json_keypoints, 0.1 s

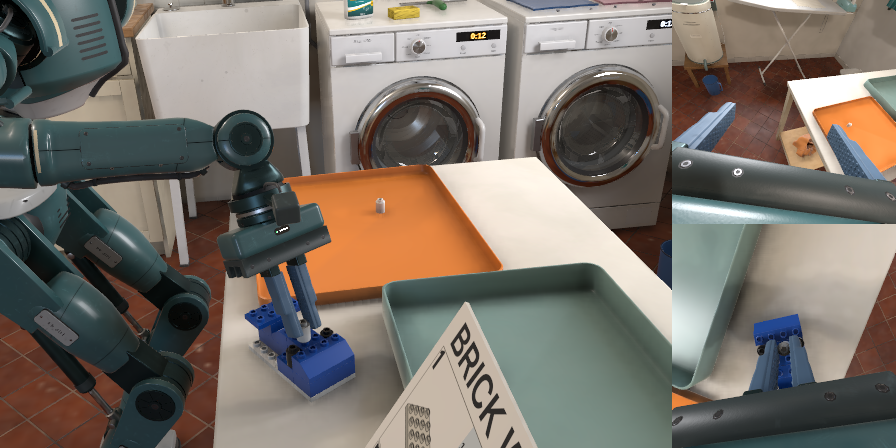R 456 -540 74, 25 -33 -91, -80 -60 -1, 14. L 442 282 379, 82 -29 -50, -35 -93 -4, 110. Base. Camera 494 -1158 510, 1 89 -46, 100 -3 -5
{"right": {"points": [425.3, -500.9, 183.5, 469.3, -529.6, 74.2, 441.8, -550.2, 74.0]}, "left": {"points": [343.4, 316.4, 438.2, 418.7, 221.0, 376.0, 464.6, 342.5, 381.1]}, "base": [0.0, 0.0, 0.000]}

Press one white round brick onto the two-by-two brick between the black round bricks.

{"right": {"points": [425.2, -500.9, 179.5, 463.5, -533.9, 70.2, 447.5, -545.9, 70.1]}, "left": {"points": [343.4, 316.5, 438.2, 418.6, 221.1, 376.1, 464.6, 342.6, 381.2]}}
